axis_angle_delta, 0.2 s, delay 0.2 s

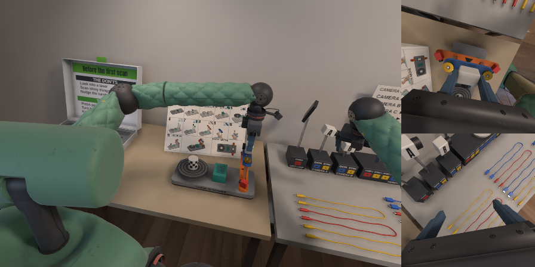R 653 -711 255, 32 -35 -88, -53 -84 14, 110. L 652 -330 217, 0 0 -100, -100 -2 0, 45. Base. Camera -105 -267 679, 85 16 -50, 21 -98 6

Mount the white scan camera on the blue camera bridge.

right position: 0.0 0.0 0.0
left position: -0.1 -0.1 -0.9; rotation: 0.21 -0.06 0.98 0.1; gripper: 3.9
base: 0.0 0.0 0.0
